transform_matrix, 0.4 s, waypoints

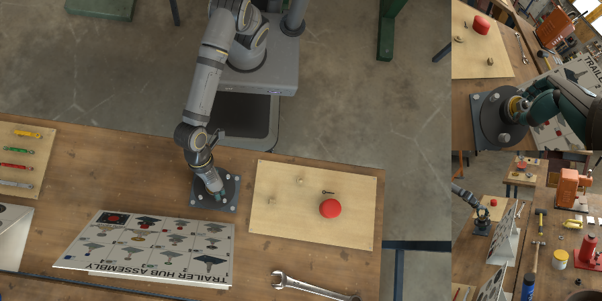R 536 -59 122, -2 -1 -100, 87 50 -2, 34, tips 13 16 104, 18 62 105, 3 62 105. Base. Camera 685 -26 1172, -23 -1 -97, -8 100 1
matrix: -0.498 0.867 -0.020 0.536 0.867 0.498 -0.012 -0.059 0.000 -0.024 -1.000 0.122; gripper: 0.034; thumb: 0.013 0.016 0.104; index: 0.018 0.062 0.105; middle: 0.003 0.062 0.105
base: 0.000 0.000 0.000

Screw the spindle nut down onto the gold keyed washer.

matrix: -0.988 0.157 0.001 0.536 0.157 0.988 0.002 -0.061 -0.001 0.003 -1.000 0.124; gripper: 0.023; thumb: 0.013 0.021 0.104; index: 0.018 0.057 0.105; middle: 0.003 0.056 0.105
